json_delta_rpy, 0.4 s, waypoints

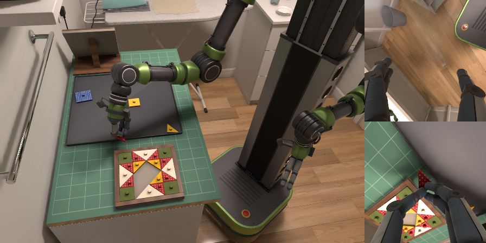R 609 -272 82, -1 -1 -100, -88 -47 1, 0, tips 0 -6 145, 12 8 146, -12 4 146. L 213 239 21, 36 24 -90, -89 -20 -41, 126, tips 0 75 145, 12 -74 147, -12 -74 147. Base. Camera 895 369 870, -47 -50 -73, -76 64 5

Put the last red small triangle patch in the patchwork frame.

{"right": {"position": {"x": 25.8, "y": 88.5, "z": 1.1}, "rotation": {"roll": 0.4, "pitch": -0.4, "yaw": 37.6}, "thumb": {"thumb_x": 0.0, "thumb_y": 3.6, "thumb_z": -1.4}, "index": {"index_x": 0.0, "index_y": -4.2, "index_z": -1.6}, "middle": {"middle_x": 0.0, "middle_y": -1.4, "middle_z": -1.0}}, "left": {"rotation": {"roll": 0.0, "pitch": 0.1, "yaw": 0.0}}, "base": {"forward": 0.2, "left": 0.0, "turn_left": 0.0}}
